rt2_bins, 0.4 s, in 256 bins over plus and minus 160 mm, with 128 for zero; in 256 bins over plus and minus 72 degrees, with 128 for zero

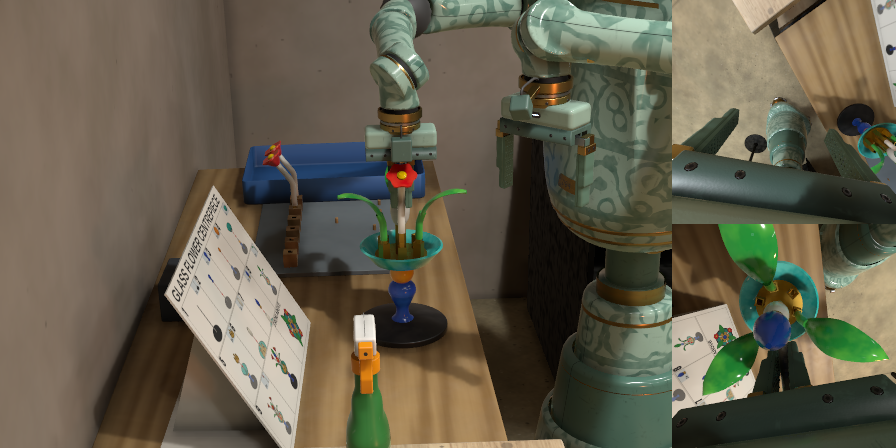R 482 36 253, 0 0 -100, -93 36 0, 12. L 409 345 361, -1 0 -100, 42 -91 0, 110. Base. Camera 1118 1500 847, -31 -88 -37, -94 35 -4

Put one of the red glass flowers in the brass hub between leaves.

0 128 129 114 128 128 128 240 128 128 128 128 128 128 0 128 128 128
